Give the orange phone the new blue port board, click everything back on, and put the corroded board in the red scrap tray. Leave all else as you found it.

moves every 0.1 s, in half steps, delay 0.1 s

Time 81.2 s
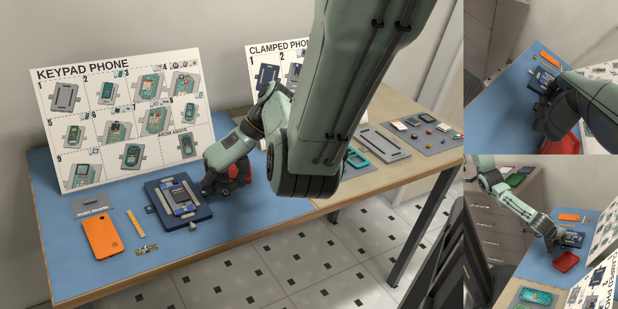C537 R504664431500600500407500463004t522540629i524571631m508554576r487551568e530588363

R458466479
R427484464
R414496458498498500500
R418504461
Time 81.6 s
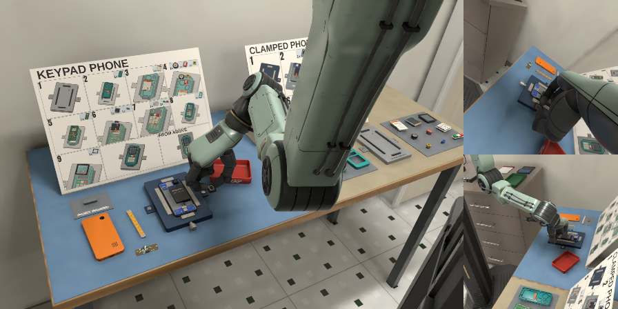C537 R491659425501600500407501462004t522540629i524571631m508554576r487551568e527590357

R445518475
R476528488
R493522495
R498510498
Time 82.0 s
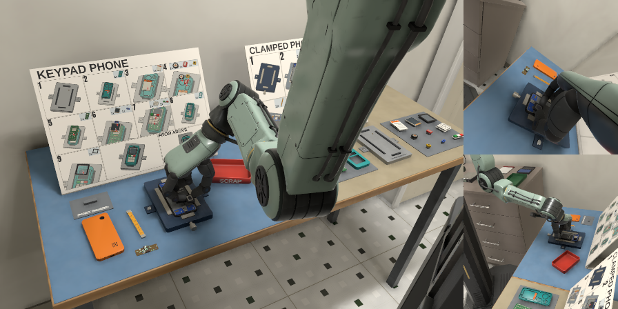C537 R483663421501600500407501462004t522540629i524571631m508554576r487551568e526590355

R498504500500500502500
hold
hold
hold
R502504500
